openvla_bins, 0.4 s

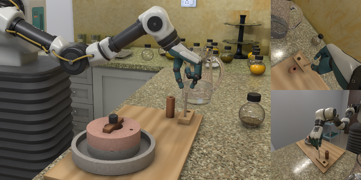R 162 -18 949, 0 95 30, 100 -1 4, 8, tips 15 30 124, 15 63 126, 6 43 74, -10 40 66, -22 39 60. Base. Camera 404, 1 -95 -30

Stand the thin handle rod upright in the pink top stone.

128 145 133 128 128 128 2 128 132 128 129 123 128 128 128 128 128 128 128 128 128 128 128 128 128
